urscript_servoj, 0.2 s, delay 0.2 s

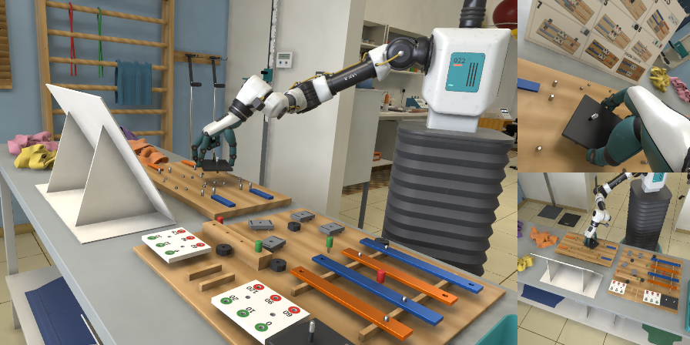R joints 1 62 93 30 -70 62, 428 -616 84, 0 0 -100, 60 -80 0, 75, tips 14 4 125, 23 96 127, 7 94 125, -10 43 56, -22 42 51. Torso joints 332. Base. Camera 1349 -154 315, -91 -33 -24, -36 93 7
servoj([0.0114, 1.0841, 1.6291, 0.5172, -1.2247, 1.0792])
rq_move(55)
set_thumb([0.014, 0.004, 0.125])
set_index([0.023, 0.096, 0.127])
set_middle([0.007, 0.094, 0.125])
set_ring([-0.010, 0.043, 0.056])
set_little([-0.022, 0.042, 0.051])
set_torso([0.332])
set_base([0.000, 0.000, 0.0000])

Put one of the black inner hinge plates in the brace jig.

servoj([0.0322, 1.0807, 1.5986, 0.5363, -1.1978, 1.0194])
rq_move(93)
set_thumb([0.014, 0.022, 0.124])
set_index([0.023, 0.094, 0.128])
set_middle([0.007, 0.083, 0.125])
set_ring([-0.011, 0.042, 0.056])
